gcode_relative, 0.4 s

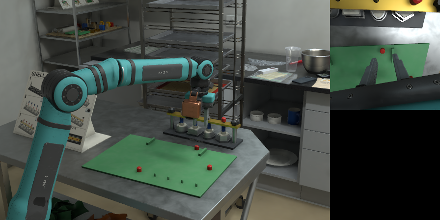R 832 29 122, 1 0 -100, 62 -78 1, 34. Camera -188 -1311 799, 50 79 -35, 84 -55 -3

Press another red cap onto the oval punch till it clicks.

G91 G1 X-8.9 Y0.3 Z-38.0
